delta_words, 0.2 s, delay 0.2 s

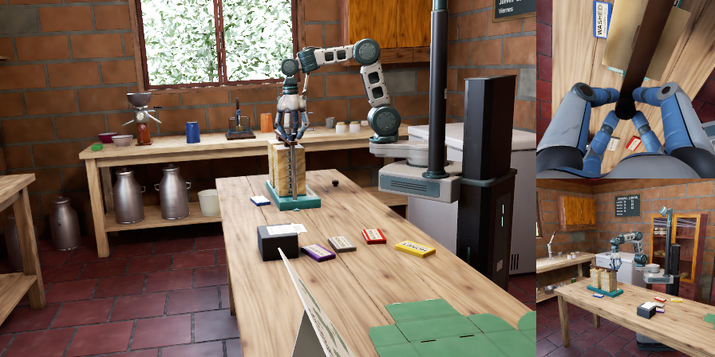R 81 267 1893, 0 100 0, 94 0 -34, 33, tips 0 -26 158, 28 0 158, 0 26 158, -26 0 158. Base. Camera 567, -1 22 97, 100 5 0

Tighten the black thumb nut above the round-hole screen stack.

R up 1 cw 43 close 22t500511495i482500493m500483493r517500493 B500500500
